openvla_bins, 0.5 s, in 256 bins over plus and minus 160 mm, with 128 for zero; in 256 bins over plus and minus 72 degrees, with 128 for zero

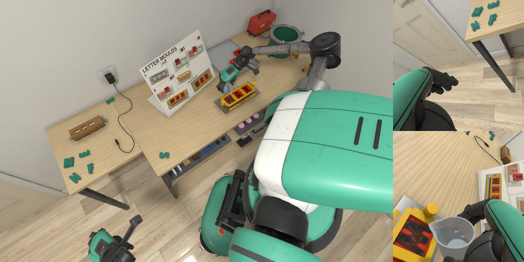R 166 -242 1074, -2 43 90, -87 44 -23, 38, tips 15 20 124, 24 73 125, 6 74 125, -10 43 56, -22 42 51. L -275 370 647, 1 49 87, 93 32 -19, 96, tips 15 12 123, 21 -106 124, 4 -106 125, -13 -107 122, -28 -104 102. Base. Camera 1713, -1 -48 -88

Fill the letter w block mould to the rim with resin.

128 128 128 128 128 128 63 128 128 128 128 128 128 128 128 128 128 128 128 128 128 128 128 128 128 128 128 128 255 128 128 128 128 128 128 128 128 128 128 128 128 128 128 128 128 128 128
